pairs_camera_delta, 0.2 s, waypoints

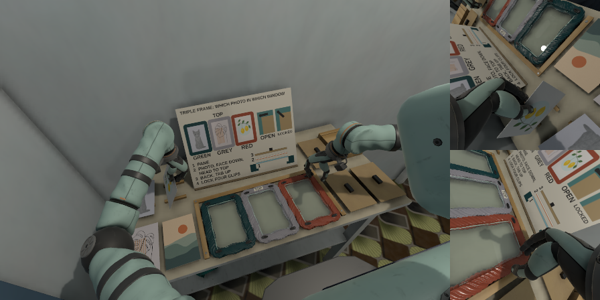R 318 92 722, 20 83 51, -67 -27 70, 30, tips 13 18 104, 17 61 105, 3 61 105. L -180 100 707, -47 67 57, -83 -13 -54, 0, tips 13 -38 104, 18 -49 104, 3 -49 105. Base. Camera 659, -7 -70 -71

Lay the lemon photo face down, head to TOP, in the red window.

R: position x=+17 y=+1 z=-3 rotation rx=+0.6 ry=-7.7 rz=-5.1 grip=-1 thumb thumb_x=+0 thumb_y=+0 thumb_z=+0 index index_x=+0 index_y=+0 index_z=+0 middle middle_x=+0 middle_y=+0 middle_z=+0 | L: position x=+1 y=-12 z=-11 rotation rx=+0.3 ry=+6.1 rz=-5.0 grip=+1 thumb thumb_x=+0 thumb_y=-1 thumb_z=-1 index index_x=+0 index_y=+1 index_z=+0 middle middle_x=+0 middle_y=+0 middle_z=+0 | base forward=+0 left=+1 turn_left=+0.0
